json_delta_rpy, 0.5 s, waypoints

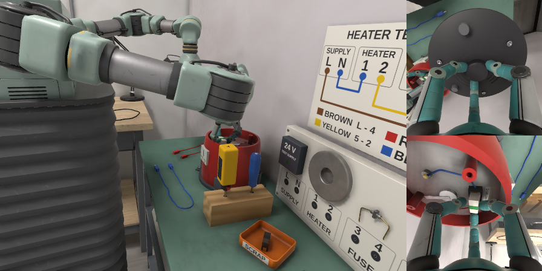R 549 -45 162, 7 35 -93, -83 54 14, 28, tips 0 -25 147, 14 10 143, -21 12 147. L 511 191 287, 0 0 -100, -18 98 0, 36, tips 0 32 145, 19 -11 146, -21 -12 145. Base. Camera 148 -770 481, 39 85 -35, 92 -40 5

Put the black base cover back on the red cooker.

{"right": {"position": {"x": -1.8, "y": -1.4, "z": 29.1}, "rotation": {"roll": -0.1, "pitch": 0.2, "yaw": 0.0}, "grip": 0.30, "thumb": {"thumb_x": 0.0, "thumb_y": 1.0, "thumb_z": 0.0}, "index": {"index_x": 19.9, "index_y": 6.6, "index_z": 6.5}, "middle": {"middle_x": 0.2, "middle_y": 0.0, "middle_z": 0.0}}, "left": {"position": {"x": 0.5, "y": -0.1, "z": 0.1}, "grip": 0.15, "thumb": {"thumb_x": 1.0, "thumb_y": -30.8, "thumb_z": -15.7}, "index": {"index_x": -30.0, "index_y": 22.0, "index_z": -23.0}, "middle": {"middle_x": 29.0, "middle_y": 20.1, "middle_z": -20.0}}}
